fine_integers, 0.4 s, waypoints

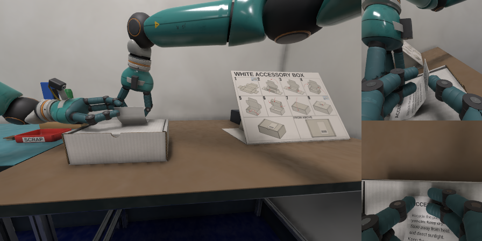R 585 154 902, 26 26 -93, 14 -96 -23, 15, tips 0 -17 145, 12 16 146, -12 13 146. L 518 178 926, 5 -100 0, -91 -5 -40, 12, tips 0 16 146, 12 -13 147, -12 -14 147. Base. Head 0 12. Camera 188 0 968, 98 0 -21, 0 -100 0
58526,15409,90212,-28540,-1589,-4007,1472,0,-1729,14545,1151,1601,14639,-1152,1305,14593,51770,17763,92634,10312,-14896,15452,1247,0,1600,14636,1152,-1280,14711,-1151,-1433,14660,0,0,0,-10,2120

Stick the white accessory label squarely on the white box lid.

58595,15213,89075,-28547,-1596,-3967,3046,0,-1743,14504,1151,1633,14650,-1151,4405,15193,51390,20380,92783,10325,-14884,15445,2054,0,2101,14514,1151,-1550,14720,-1151,-1631,14672,3,-6,2,-36,2139
